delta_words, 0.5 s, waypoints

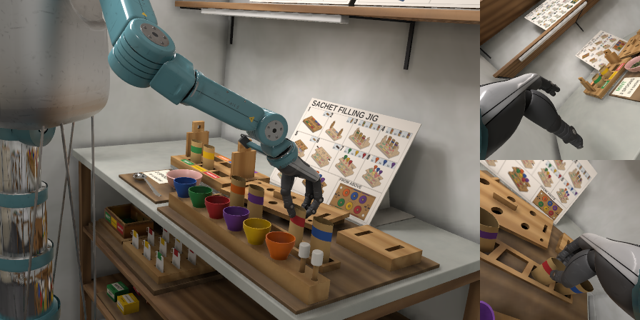R 154 398 1079, 0 100 0, 90 0 44, 12, tips 15 35 123, 21 62 124, 4 62 124. L -473 263 1691, 50 86 14, -83 51 -23, 96, tips 15 12 123, 21 -106 124, 4 -106 125. Base. Camera 495, 2 26 97, 100 -7 0

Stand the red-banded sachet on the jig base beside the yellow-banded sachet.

R left 8 up 67 away 15 tipaway 0 close 11t501504499i500496499m500499500 B500500500
